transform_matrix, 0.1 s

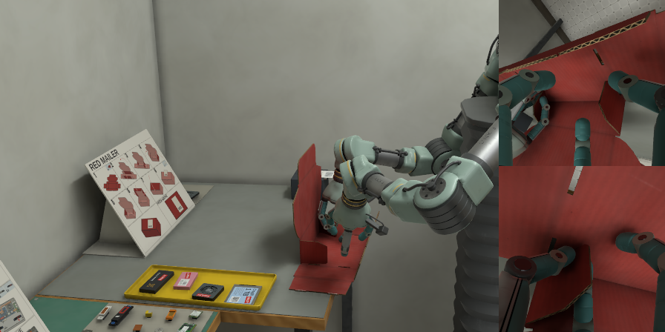R 531 -117 806, 23 8 -97, 20 97 13, 28, tips 0 -16 148, 41 23 147, 3 1 138. L 468 83 865, 15 -48 -86, 9 88 -47, 62, tips 0 38 147, 33 -19 146, -36 -19 147. Base. Camera 335 1650 1520, 22 -93 -28, -97 -22 -5
right matrix: -0.953 0.197 0.232 0.531 0.220 0.972 0.079 -0.117 -0.210 0.126 -0.970 0.806; gripper: 0.028; thumb: 0.000 -0.016 0.148; index: 0.041 0.023 0.147; middle: 0.003 0.001 0.138
left matrix: -0.985 0.089 0.151 0.468 0.006 0.877 -0.480 0.083 -0.175 -0.472 -0.864 0.865; gripper: 0.062; thumb: 0.000 0.038 0.147; index: 0.033 -0.019 0.146; middle: -0.036 -0.019 0.147
base: 0.000 0.000 0.000

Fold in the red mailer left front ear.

right matrix: -0.950 0.193 0.246 0.531 0.218 0.973 0.075 -0.115 -0.224 0.125 -0.966 0.796; gripper: 0.038; thumb: 0.000 0.005 0.137; index: 0.045 0.027 0.149; middle: 0.012 -0.020 0.121
left matrix: -0.990 0.128 0.050 0.422 0.074 0.801 -0.594 0.110 -0.117 -0.585 -0.803 0.887; thumb: 0.000 0.038 0.146; middle: -0.034 -0.019 0.147
